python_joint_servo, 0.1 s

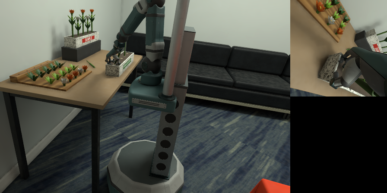R joints 38 -2 139 12 -30, 356 -238 841, -22 -21 -95, 96 -24 -17, 23, tips 17 21 106, 16 74 108, 7 44 74. Torso joints 476. Base. Camera -68 1117 1281, 11 -90 -43, -98 -18 11
arm.servo_j([0.666, -0.027, 2.434, 0.205, -0.528])
arm.gripper.move(0.023)
arm.move_thumb(0.017, 0.021, 0.106)
arm.move_index(0.016, 0.074, 0.108)
arm.move_middle(0.007, 0.044, 0.074)
torso.move(0.476)
base.move(0.000, 0.000, 0.000)

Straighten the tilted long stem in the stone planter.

arm.servo_j([0.666, -0.027, 2.434, 0.207, -0.530])
arm.move_index(0.017, 0.073, 0.108)
